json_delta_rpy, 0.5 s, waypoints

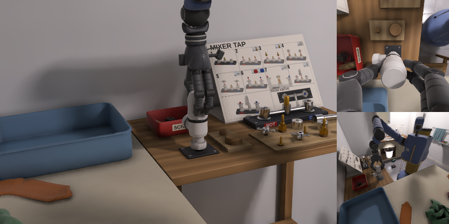R 820 -13 149, 0 0 -100, -92 39 0, 48, tips 0 -36 177, 15 35 178, -15 34 178. Base. Camera -66 778 513, 75 -58 -31, -62 -78 -5

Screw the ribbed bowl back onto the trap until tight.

{"arm": {"position": {"x": -3.0, "y": -2.7, "z": -0.9}, "rotation": {"roll": -0.2, "pitch": 0.4, "yaw": -56.5}, "grip": 0.22, "thumb": {"thumb_x": 0.0, "thumb_y": 16.0, "thumb_z": -4.0}, "index": {"index_x": 0.0, "index_y": -11.7, "index_z": -2.9}, "middle": {"middle_x": 0.0, "middle_y": -11.2, "middle_z": -2.3}}, "base": {"forward": 0.4, "left": 0.3, "turn_left": 0.0}}
